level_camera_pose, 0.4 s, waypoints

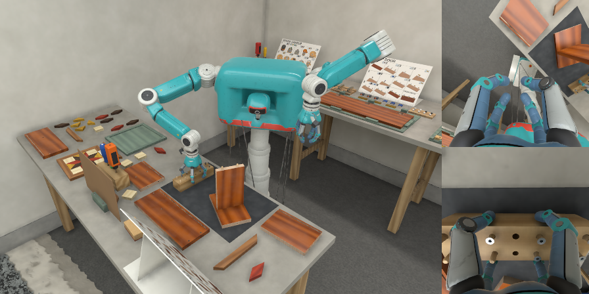R -148 938 1253, 0 100 1, 100 0 -4, 81, tips 0 -50 123, 49 0 123, 0 44 123, -43 0 123. L 322 618 1062, -1 100 0, -73 -1 -68, 29, tips 0 21 123, 22 0 123, 0 -21 123, -21 0 123. Base. Camera 967, -1 52 85, 100 2 0
R463734563500600501600500496081t500500500i500500500m500500500r500500500 L580655516499600500427499432029t500500500i500500500m500500500r500500500 B500500500

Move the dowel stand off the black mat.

R463732563500600501600500496066t500537490i444501474m500448473r550500474 L580655516499600500427499432030m500499500
